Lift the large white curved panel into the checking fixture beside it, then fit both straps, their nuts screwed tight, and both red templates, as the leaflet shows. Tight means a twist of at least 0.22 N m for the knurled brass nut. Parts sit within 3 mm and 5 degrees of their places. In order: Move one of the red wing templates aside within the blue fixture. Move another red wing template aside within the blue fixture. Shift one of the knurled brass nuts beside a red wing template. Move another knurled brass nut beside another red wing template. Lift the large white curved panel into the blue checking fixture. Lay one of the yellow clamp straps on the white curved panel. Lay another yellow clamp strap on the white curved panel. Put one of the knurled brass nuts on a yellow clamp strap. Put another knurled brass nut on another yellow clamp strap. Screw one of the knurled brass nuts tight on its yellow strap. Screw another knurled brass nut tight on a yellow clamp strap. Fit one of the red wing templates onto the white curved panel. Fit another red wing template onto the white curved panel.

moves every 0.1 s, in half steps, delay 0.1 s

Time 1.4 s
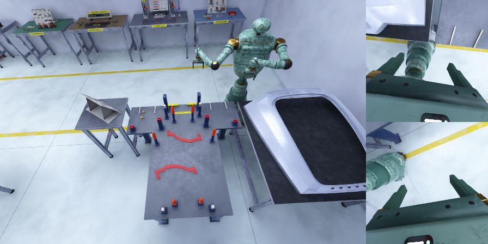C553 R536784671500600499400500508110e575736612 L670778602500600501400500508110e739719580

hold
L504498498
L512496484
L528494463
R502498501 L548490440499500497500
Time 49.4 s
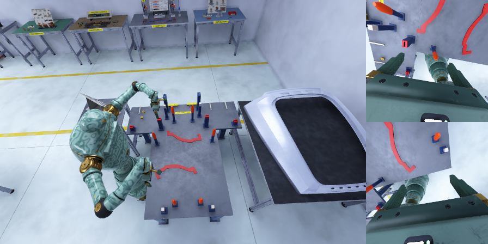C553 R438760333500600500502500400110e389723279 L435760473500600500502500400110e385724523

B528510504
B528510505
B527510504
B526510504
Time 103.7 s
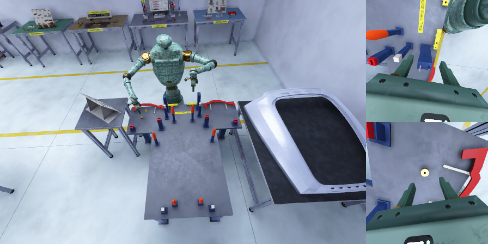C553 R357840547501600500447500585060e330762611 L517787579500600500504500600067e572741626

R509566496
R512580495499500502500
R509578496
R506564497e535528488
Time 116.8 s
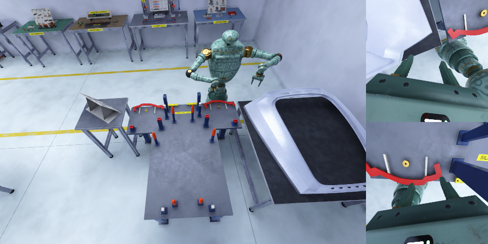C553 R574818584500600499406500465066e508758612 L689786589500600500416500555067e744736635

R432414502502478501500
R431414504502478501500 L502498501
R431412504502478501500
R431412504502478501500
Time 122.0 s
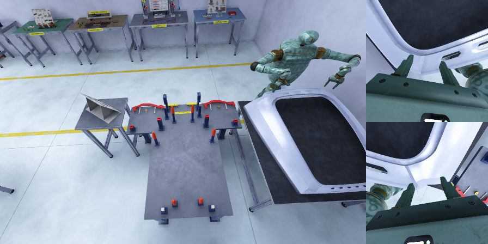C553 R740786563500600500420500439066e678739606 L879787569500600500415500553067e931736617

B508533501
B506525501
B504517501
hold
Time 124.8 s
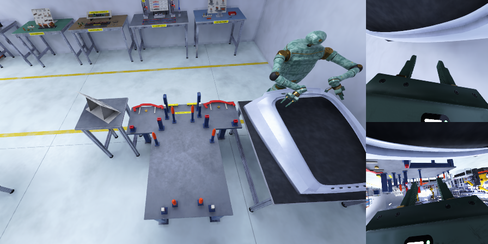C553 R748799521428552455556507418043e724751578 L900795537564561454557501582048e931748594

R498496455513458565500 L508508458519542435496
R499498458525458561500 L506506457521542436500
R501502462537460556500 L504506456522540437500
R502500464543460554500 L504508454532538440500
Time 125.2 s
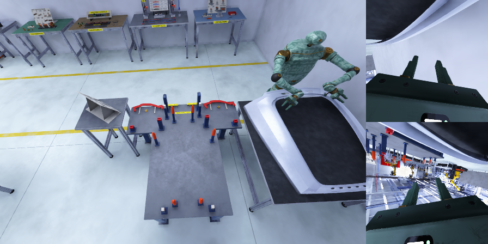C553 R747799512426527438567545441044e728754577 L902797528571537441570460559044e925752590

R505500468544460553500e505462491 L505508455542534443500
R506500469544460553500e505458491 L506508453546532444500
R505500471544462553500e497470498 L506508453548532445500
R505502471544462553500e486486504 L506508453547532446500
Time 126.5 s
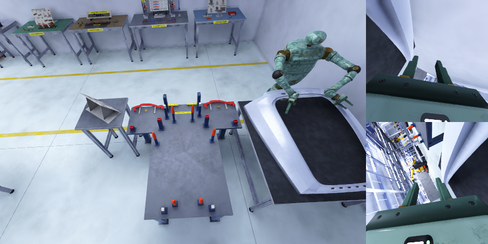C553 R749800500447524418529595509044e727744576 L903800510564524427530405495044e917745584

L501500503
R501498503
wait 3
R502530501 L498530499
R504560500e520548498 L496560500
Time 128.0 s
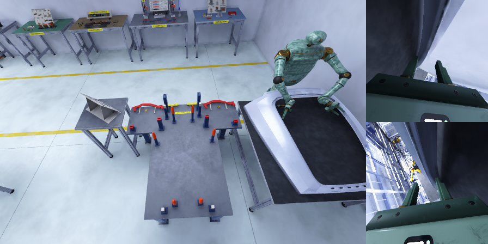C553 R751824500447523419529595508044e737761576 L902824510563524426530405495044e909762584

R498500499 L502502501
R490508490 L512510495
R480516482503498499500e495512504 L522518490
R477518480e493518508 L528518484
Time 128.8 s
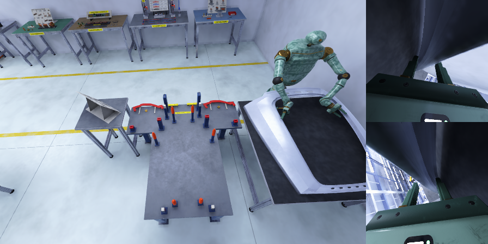C553 R746828494447524419529595510044e737764577 L908828506564524427530405495044e909765585

R483506477 L524506479
R490502485 L523506483
R489502487499500502460 L521506487500502500460
R491502488500498500460 L519504488498504499460
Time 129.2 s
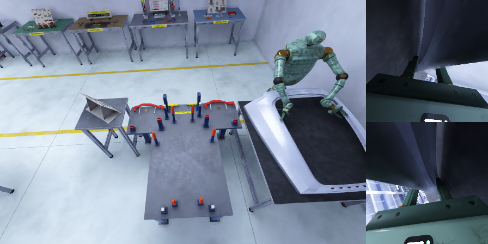C553 R744829491447525419529595510044e740766576 L909829503565524428530405495044e906766585

R493502492498496499463 L518504489497506501472
hold
R494506494
hold
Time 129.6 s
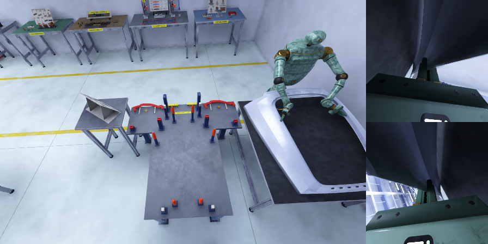C553 R744828490446525420530595509003e741765576 L910828503566523429530405497003e905766585

hold
hold
R494498494 L513506494500508500500
R496488495496494502500 L513498494497508501500
R496474495492494502500 L510486494496508500500
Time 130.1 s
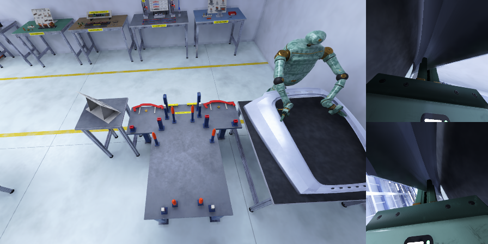C553 R744828490446525420530595509003e740765576 L910828503566523429530405497003e906766585

R498456496489494503500 L507470495492508498500
R499436497486494504500 L506454497489508498500
R499418497484494504500 L503438499486508497500
R497402501 L499424502
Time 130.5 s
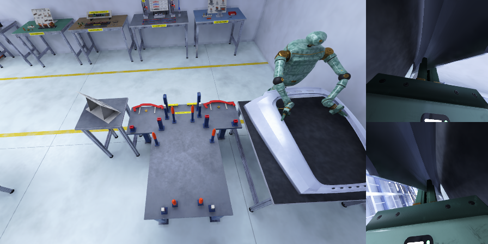C553 R744824490446526420531595510002e736762576 L911826502565525429532405495003e909764585

R497394498478494501500 L497418501481508494500
R499388497 L501408498e527462502
R499392497 L503396499e527460502
R499388497 L503390499e529460505
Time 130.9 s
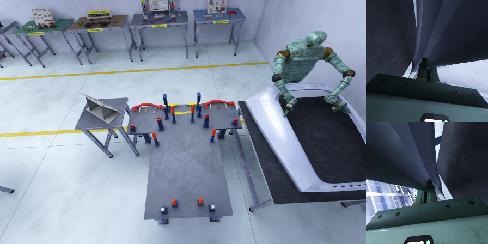C553 R744809490446527420531595511003e730753576 L910814503564526428532406494004e914756585

R498388499 L503392499e527464506
R497388501e476456505 L502398501e523466504
R498390499478494501500 L503398499e519466504
R498402499 L503396499e519466506
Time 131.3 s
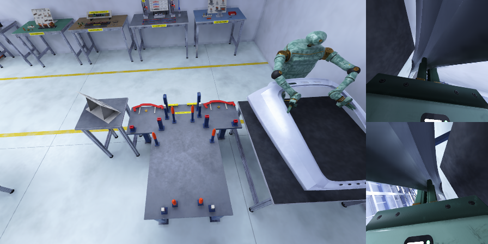C553 R744792490446526420530595510003e725744577 L910798503564526428532405494004e920748586

R497420501 L503398502e518468508
R496442502 L503410502e517474510
L502426501e512482507
R499466502480496502500 L503446502e510490506
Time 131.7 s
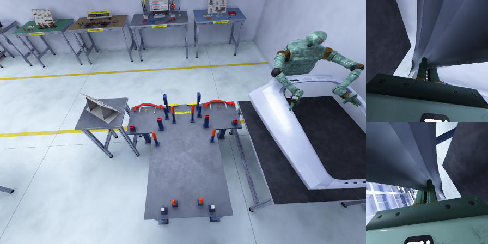C553 R744784490446526420531595510003e723738577 L910785502565525428531405495004e923741588

Le505496503
L502470504
hold
R495468504
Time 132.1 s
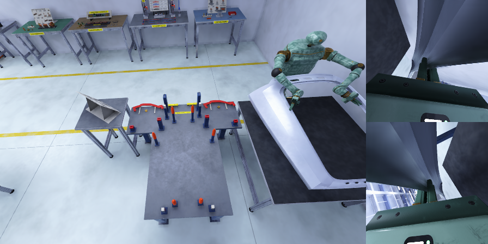C553 R744784490446526420530595510003e723738577 L910784502565525428531405495004e924739588

L501468503
R496468502e495498504 Le501492503
Re500492504 Le498488503
Re502488504 Le497486505
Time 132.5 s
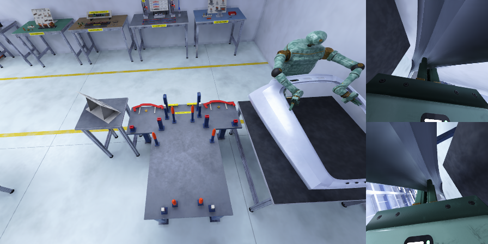C553 R744784489446525419531595509004e723738577 L910784502565524428531405496004e923739588

R497470505e504486505 Le497486505
Re506484506 L501472505484504496500e494482503
Re509482505 Le493480505
R496468502e509480505 L502470504e491480504
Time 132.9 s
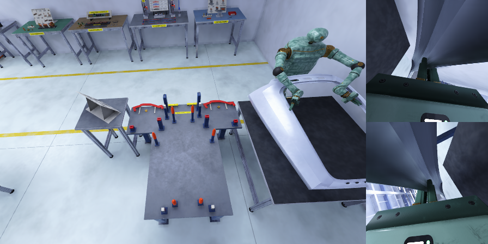C553 R744784490446525419531595509004e725735578 L910784502565524428531405496004e921736588

Re510480506 Le491480504
Re510482506 Le490480506
Re512480507 Le488478505
Re513480505 Le486478504
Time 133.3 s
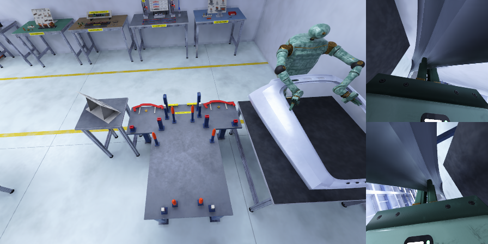C553 R744784490446525419531595509004e728732578 L910784502565524428531405497004e918732588

R496468502e513482505 Le488480505
Re512482507 L502468504e488482505
Re513482505 Le488480505
R495468504e513484505 Le488482505
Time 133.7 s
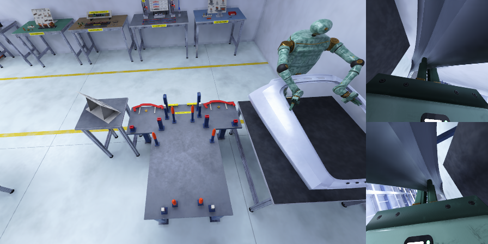C553 R744784489446525419531595509004e732728579 L910783502565524428531405496004e914728588

Re512486507 Le488484505
R496466502e510488506 Le490486506
R496466502484494504500e507490504 L503468502e494488503
Re505498503 L503468502e495496504
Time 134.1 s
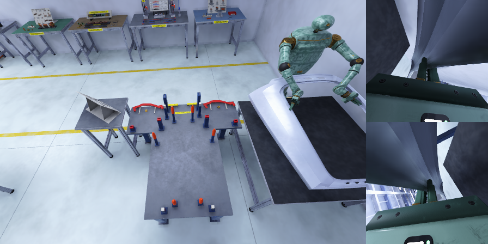C553 R744783490446525419531595509004e736725580 L910783502565524428532405496004e910725589

Re498496503 Le502496504
hold
R497466501
hold
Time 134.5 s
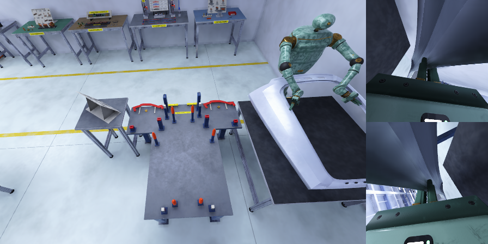C553 R744784490446526420531595510004e738724580 L910784502565525428532405496004e909724589

hold
R497450501 L504450498482506495500
R497432498480496502500 L503432495
R498408496 L502408489
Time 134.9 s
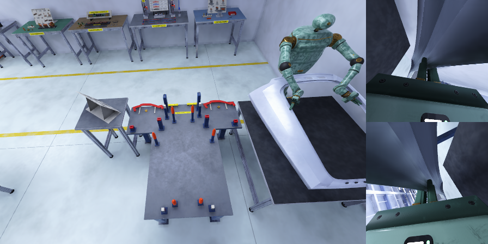C553 R744782490446526420530595510004e737724580 L910782502565525428531405495004e909724589

R499394495 L502396489478506494500
R499386495477496503500 L501386487
R499386495476496502500 L503388488481506496500
R499386495 L501388487481506496500e516454500
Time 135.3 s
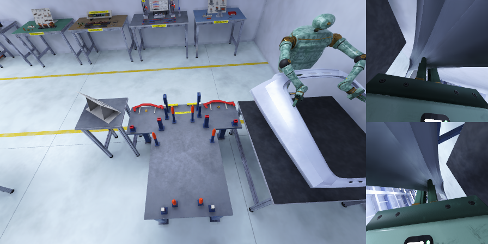C553 R744767489445526420531595509005e733716580 L910767499564523427531405497006e913716589

R499384495476496502500e483456502 L500388488e515454502
R499386495476498502500e487458502 L499388490480506495500e512456503
R499388497e486460504 L501392491e514456508
R500402500 L499408495
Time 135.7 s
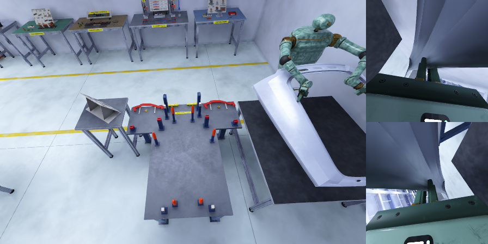C553 R744751487445524420531595507006e730707580 L910750495563523426531405497006e915706589

R501422503 L498428499
R500446504 L498452503481506496500
L499468506
R500474507483496502500
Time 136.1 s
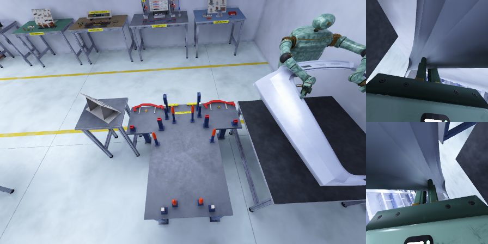C553 R744741486444522420531595505006e728702581 L910740494563521425530405499007e916701590

hold
hold
B500499500
B499496500
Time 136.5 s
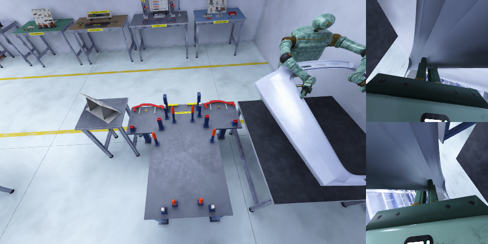C553 R744741486444522420531595505006e728701581 L910741494563521425530405499007e916701590

B498492500
R497480510 B497488500
L495478509481506496500 B496485500
B495482500
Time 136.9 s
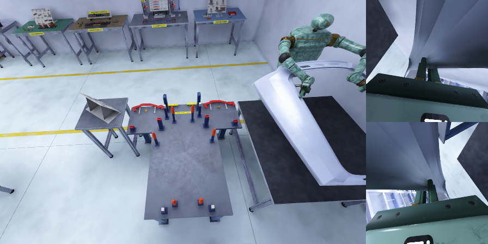C553 R741741486444521420531595503007e725702581 L906740494563520425530405500007e913701590

B494478500
B493475500
L497476510 B492472501
B492469501
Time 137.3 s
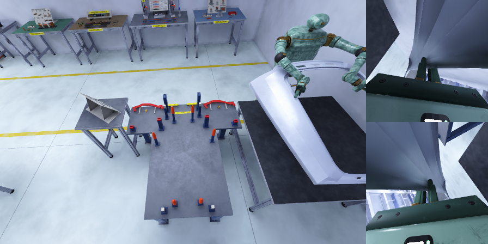C553 R731741488444521420531595504006e716702583 L897741496563520425531405500007e904701592

B491466500
B490464500
B490461500
B489458501
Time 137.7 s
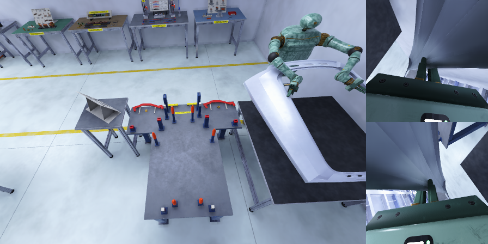C553 R717741491445520419531595503006e702702586 L882741500563520425531405500007e890701595

B488456501
L497478510484506496500 B488455500
B488453500
B487450501
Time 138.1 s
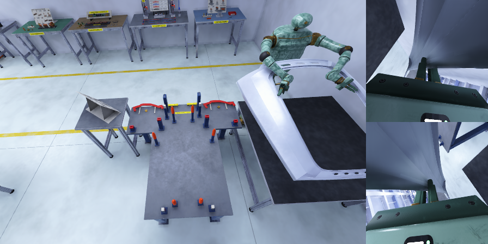C553 R698741495445521419531595504006e684702590 L863741504563520425530405500007e872701599

B486449501
B486447500
B486447500
B485445501
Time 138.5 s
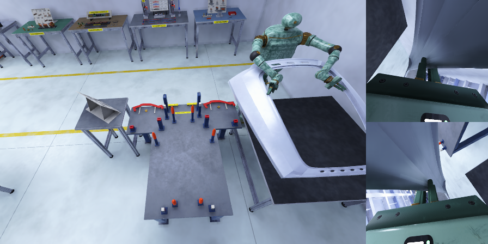C553 R676741500445521419531595503006e662702594 L841741509563520425530405500007e850701604

B485445501
B485445500
B485445500
B485443501
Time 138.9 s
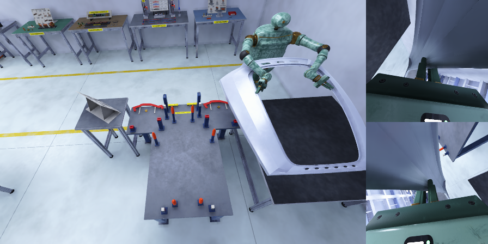C553 R653741505445521419531595504006e639702599 L818741514563520425530405500007e827701609

B486444501
B486445500
L500478507 B485445500
B485446501
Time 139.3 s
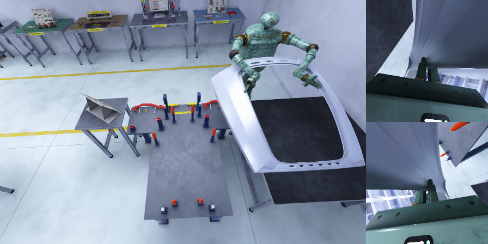C553 R629741509445521419531595504006e615702604 L794741518563520425530405500007e803701614

B486447501
B487449501
B487450500
B487452500
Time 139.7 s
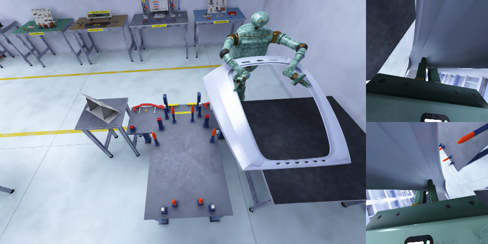C553 R607741514445521419531595504006e593702608 L772740524564520425530405500007e781701619

B487453500
B488456501
B489458501
B490460501
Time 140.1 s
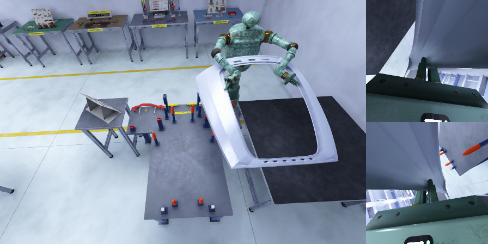C553 R588741518445521419531595504007e573702612 L753740528564520425530405500007e761701623

B490462500
B491465500
B491468500
B492471500
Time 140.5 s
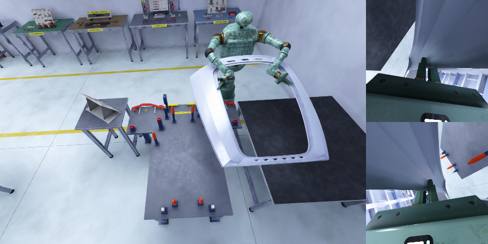C553 R572741521445521419531595504007e557702615 L737741531564520425530405500007e745701626

B493475500
B494478501
B495481501
B496483500
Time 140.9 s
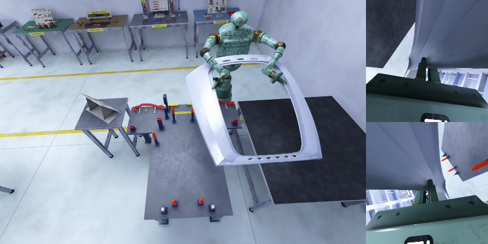C553 R562741523445521419531595504007e546702617 L727740533564520426530405500007e734701629

B497487500
B497491500
B498494500
hold
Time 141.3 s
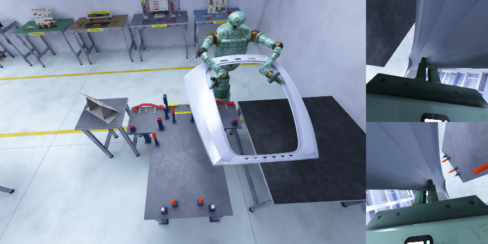C553 R557741524446521419531595504007e540702618 L722740534564520426530405500007e728701630

B501496500
B503491500
B506484500
B508478499
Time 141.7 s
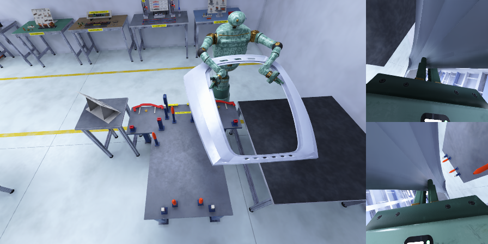C553 R555740523445520419530595504007e538702618 L720741533564520426530405501007e726701630

B510471499
B511465500
B513459500
B516454500
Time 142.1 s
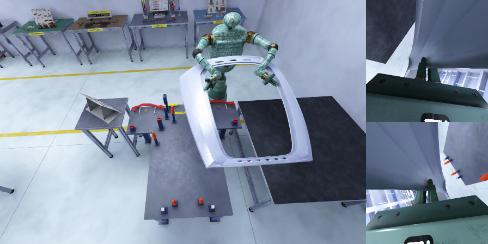C553 R542741518445521419531595504007e526702613 L707741528564520425530405500007e714701625

B518448500
B519443500
B520440500
B521437499
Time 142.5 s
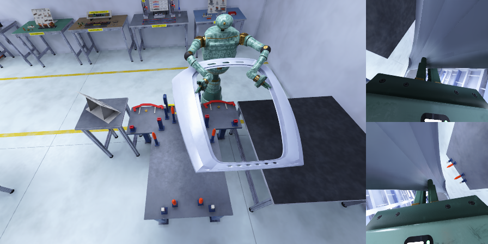C553 R520741509445521419531595504007e505702605 L685741519564520425530405500007e693701616

B522433499
B522432500
B523430500
B524428500
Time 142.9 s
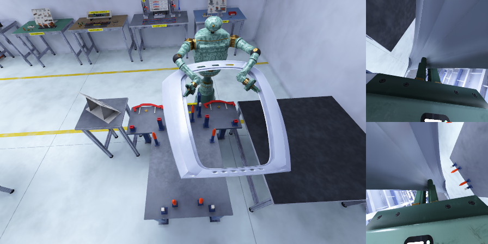C553 R492741498445521419531595504007e478702594 L657740508563520425530405500007e666701605

B524429500
B524429499
B523430499
B522433500
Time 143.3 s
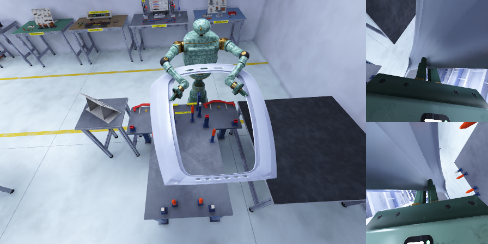C553 R462741486445521419531595504007e449702582 L627741496563520425530405500007e637701593

B522434500
B521438500
B520441500
B518446500
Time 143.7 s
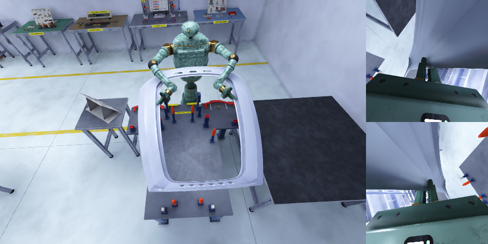C553 R435741476445521419531595504007e422702572 L601740485563520425530405500007e610701582

B516450499
B514455500
B513461500
B511467500
